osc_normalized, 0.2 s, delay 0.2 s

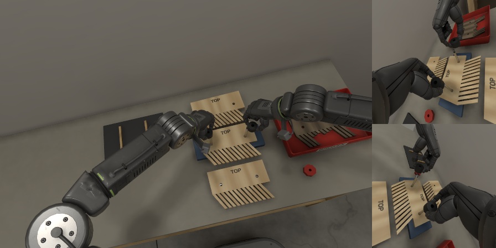R 545 -71 139, -8 9 -99, 74 67 0, 12, tips 13 22 104, 13 56 105, 5 38 53, -8 34 48, -18 34 44. L 557 66 137, -8 -9 -99, -74 67 0, 12, tips 13 -22 104, 13 -55 105, 6 -38 53, -8 -36 47, -18 -35 43. Base. Camera 268 114 814, 44 2 -90, -19 -97 -11

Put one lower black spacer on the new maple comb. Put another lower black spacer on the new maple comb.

[-0.002, 0.000, 0.001, 0.000, 0.000, 0.000, 1.00, 0.000, 0.000, 0.000, 0.000, 0.000, 0.000, 0.000, 0.000, 0.000, 0.000, 0.000, 0.000, 0.000, 0.000, 0.000, 0.000, -0.005, -0.002, 0.000, 0.000, 0.000, 1.00, 0.000, 0.000, 0.000, 0.000, 0.000, 0.000, 0.000, 0.000, 0.000, 0.000, 0.000, 0.000, 0.000, 0.000, 0.000, 0.000, 0.000, 0.000]
